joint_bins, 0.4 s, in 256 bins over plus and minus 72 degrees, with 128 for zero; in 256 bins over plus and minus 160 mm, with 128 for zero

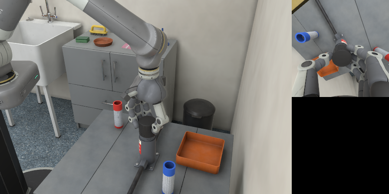R joints 23 37 3 84 -22 69 -167, 642 -218 170, 0 0 -100, -64 77 0, 52, tips 0 -34 175, 30 26 177, 0 41 179, -30 25 176. Torso joints 762. Camera 632 -916 696, 0 85 -52, 100 0 0

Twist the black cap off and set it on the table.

128 127 128 128 128 129 127 61 128 128 128 128 128 128 128 128 128 128 128 128 128
